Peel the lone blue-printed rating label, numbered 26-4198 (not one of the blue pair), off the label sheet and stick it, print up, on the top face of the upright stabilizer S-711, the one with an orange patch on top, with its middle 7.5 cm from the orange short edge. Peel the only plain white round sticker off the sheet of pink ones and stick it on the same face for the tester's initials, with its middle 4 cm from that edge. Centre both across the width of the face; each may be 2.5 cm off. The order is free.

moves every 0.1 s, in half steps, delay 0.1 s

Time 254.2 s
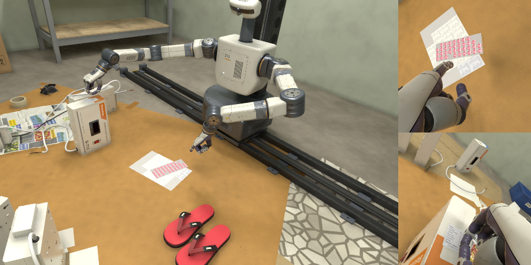C533 R370661571490599490429486431000t517539606i520550608m507545563r490542556l478541551e440627659 L524691496538590481581457460000t533422595i526357597m505460564r490462559l478462555e603615490

hold
hold
R498512494496492505500
R496526491493486507500
R497530492493488505500
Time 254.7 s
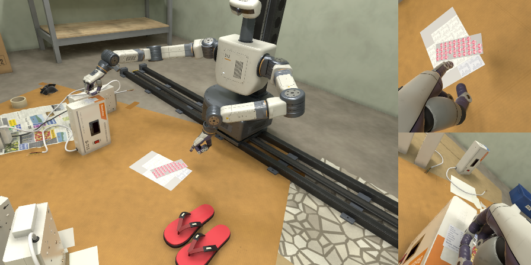C533 R370662570489599489431484430000t517539606i520550608m507545563r490542556l478541551e440627659 L524691496538590481581457460000t533422595i526357597m505460564r490462559l478462555e603615490

R498518497
R499510498
R500506500
hold
hold
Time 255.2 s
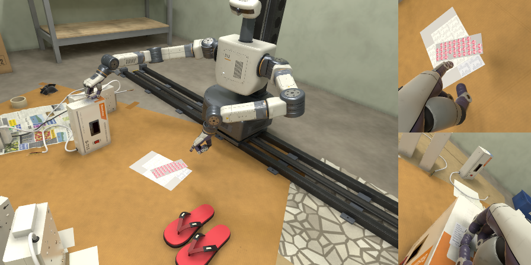C533 R369667569488598486435481427000t517539606i520550608m507545563r490542556l478541551e441630659 L524691496538590481581457460000t533422595i526357597m505460564r490462559l478462555e603615490

hold
R502502503t501504498i500496497
R505502507502500499500t500499500i500499500
R507502507t500498500i500502501
R507502507502500499500t500496500i500504501
R507502507503500498500t500492500i499512500m500500502r500499502l500499502
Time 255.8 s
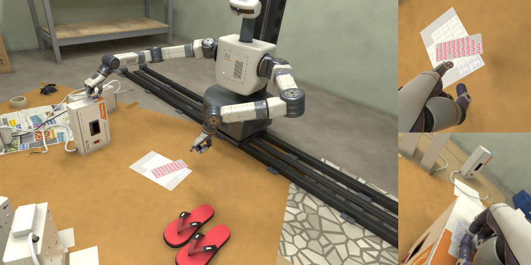C533 R370667570488598486435482426000t517537606i519551609m507545563r490542556l478541551e441630660 L524691496538590481581457460000t533422595i526357597m505460564r490462559l478462555e603615490

R507500507505500497500t501494501i499510499m500499506r500497503l500499504
R506498505t501499500i499506499r500499506l500499503
R505500507503500498500t500502500m499500506r500500504l501499505
R506500508504500495500m499500505r500499503
R506500508504500495500m500500502r500500502l501499503
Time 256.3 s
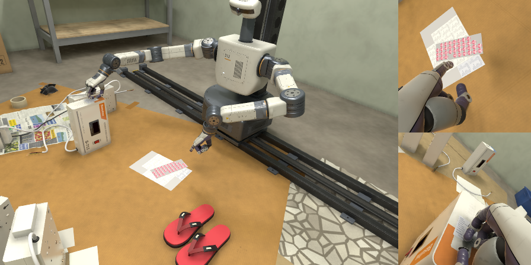C533 R372667572490599490434486426005t518533607i518561608m506544570r490540562l479540557e441629661 L524691496538590481581457460000t533422595i526357597m505460564r490462559l478462555e603615490

R505500507503500498500i500499500m500500502r500500502l500500502
R503500505503500498500m500500502r500500502
Rr500500502l500500501
hold
R502500499m500499501
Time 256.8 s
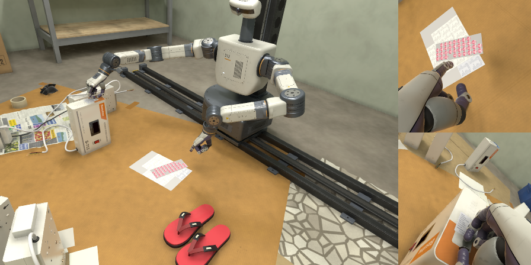C533 R373667573493599492434489426004t517533607i518561608m506544573r490540565l479539560e441629662 L524691496538590481581457460000t533422595i526357597m505460564r490462559l478462555e603615490

hold
Rm500500501
hold
R494498495
R486496488498500501500
R482496481497500502500
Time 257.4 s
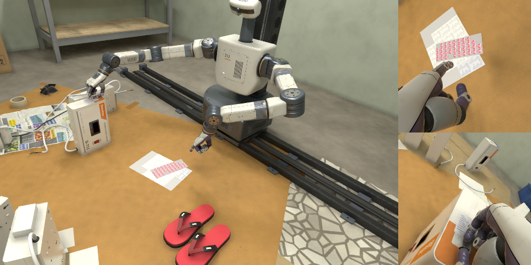C533 R373667573493599492434489426004t517533607i518561608m506544574r490540565l479539560e441629661 L524691496538590481581457460000t533422595i526357597m505460564r490462559l478462555e602615490

R481498479495500503500
R487502485
R494504495
R501504502
R505504507
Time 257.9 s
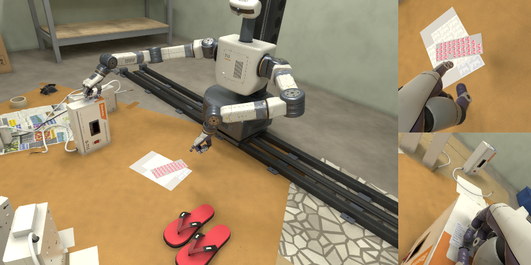C533 R369667569491599489434486426004t517533607i518561608m506544574r490540565l479539560e441629656 L524691496538590481581457460000t533422595i526357597m505460564r490462559l478462555e603615490

R506504505
R506502505
R507502507
R506500508
R505500507
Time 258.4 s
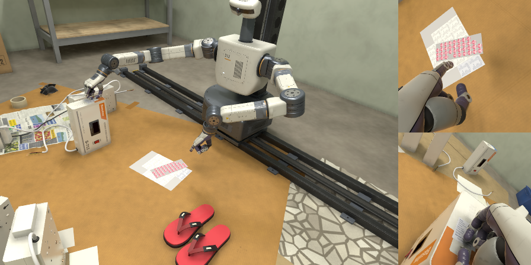C533 R371667571491599489434486426004t517533606i518561608m506544574r490540565l479539560e441629659 L524691496538590481581457460000t533422595i526357597m505460564r490462559l478462555e603615490

hold
hold
hold
R498496497
R497494495
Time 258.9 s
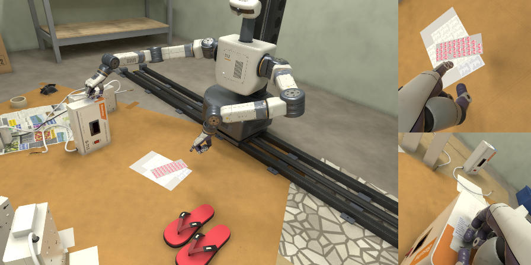C533 R371667572491599489434486426004t517533606i518561608m506544574r490540565l479539560e441629660 L524691496538590481581457460000t533422595i526357597m505460564r490462559l478462555e603615490

R490494490
R487498485
R491502487
R498504497
R502504506
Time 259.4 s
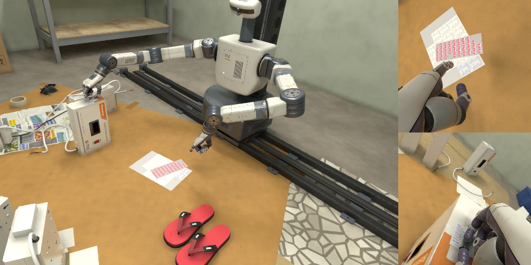C533 R369667569491599489434486426004t517533606i518561608m506544574r490540565l479539560e441629656 L524691496538590481581457460000t533422595i526357597m505460564r490462559l478462555e603615490

R505504507
hold
hold
hold
R499500498t500491500i499508500
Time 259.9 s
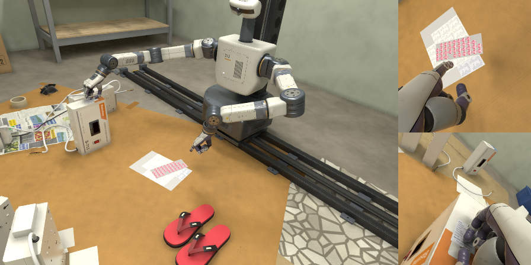C533 R370667570491599489434486426004t517533606i518561608m506544574r490540565l479539560e441630657 L524691496538590481581457460000t533422595i526357597m505460564r490462559l478462555e603615490

R498500497503500498500t498485500i498516499
R498500497t498486500i498514500
R498502497503500498500t499489500
R497502500503500498500t499492500
R498502497505500497500t500494500
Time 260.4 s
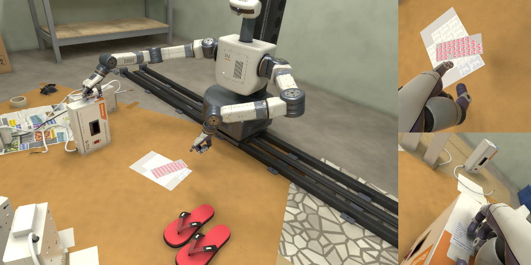C533 R369667569493599491434489426027t515517606i516576608m506544574r490540565l479539560e441629655 L524691496538590481581457460000t533422595i526357597m505460564r490462559l478462555e603615490

R498504497505500497500
R498504497503500498500
R496504498502500496500t501499499
R498504497502500496500t501500498
R498504497503500498500
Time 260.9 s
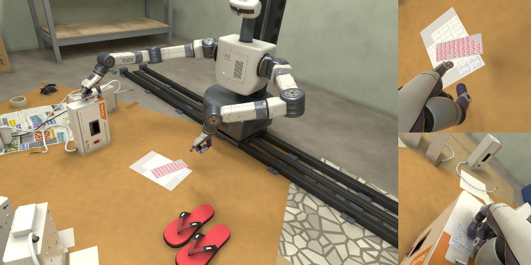C533 R369667569496600495434493425031t516514607i516576608m506544574r490540565l479539560e440628652 L524691496538590481581457460000t533422595i526357597m505460564r490462559l478462555e602615490

R498504497503500498500t501500498
hold
Rt501500499
hold
Rt500499499
